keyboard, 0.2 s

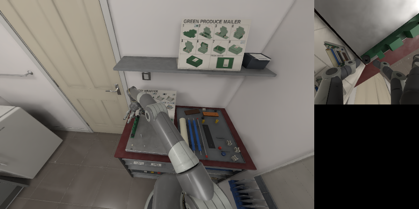R -198 801 688, 0 100 0, -73 0 -69, 35, tips 0 -30 176, 30 124 157, 0 28 178, -30 125 157. Base. Camera 891, 0 69 72, 100 0 0

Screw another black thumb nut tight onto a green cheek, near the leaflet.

> a1 f8 x1
